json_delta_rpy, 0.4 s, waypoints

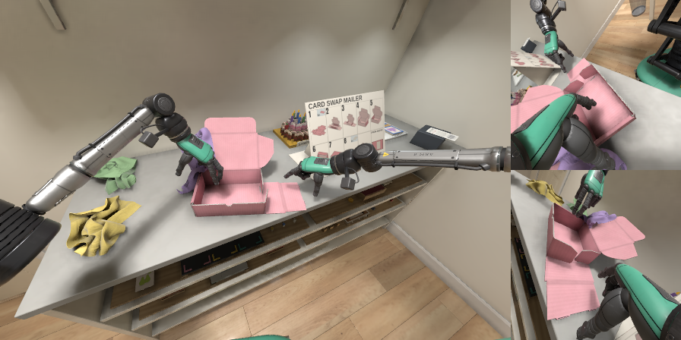R 550 -216 57, 14 17 -98, 60 77 22, 70, tips 15 -10 123, 15 105 124, 6 44 74, -10 40 66, -22 39 60. L 554 123 119, 3 24 -97, 10 96 25, 96, tips 15 12 123, 24 -106 124, 6 -106 125, -10 -40 67, -22 -39 59. Base. Head -6 33. Camera 150 -9 489, 75 -8 -66, -10 -99 1

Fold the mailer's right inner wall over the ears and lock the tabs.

{"right": {"position": {"x": 0.0, "y": 0.1, "z": 0.2}, "grip": 0.51, "thumb": {"thumb_x": -0.4, "thumb_y": 13.8, "thumb_z": -0.1}, "index": {"index_x": 0.0, "index_y": -16.6, "index_z": -1.2}, "middle": {"middle_x": 0.0, "middle_y": 0.0, "middle_z": -0.1}, "ring": {"ring_x": 0.0, "ring_y": 0.0, "ring_z": -0.1}, "little": {"little_x": -0.2, "little_y": 0.1, "little_z": 0.3}}, "left": {"position": {"x": -1.3, "y": -20.4, "z": -8.8}, "rotation": {"roll": -2.4, "pitch": 0.3, "yaw": 1.0}, "grip": 0.82, "thumb": {"thumb_x": 0.0, "thumb_y": -15.5, "thumb_z": 1.8}, "index": {"index_x": 0.0, "index_y": 11.3, "index_z": 1.1}, "middle": {"middle_x": 0.0, "middle_y": 11.0, "middle_z": 0.0}, "ring": {"ring_x": 0.0, "ring_y": 0.0, "ring_z": -0.3}, "little": {"little_x": 0.2, "little_y": -0.3, "little_z": -0.1}}, "base": {"forward": 0.1, "left": 0.0, "turn_left": 0.0}, "head": {"pan": 0.1, "tilt": 0.0}}
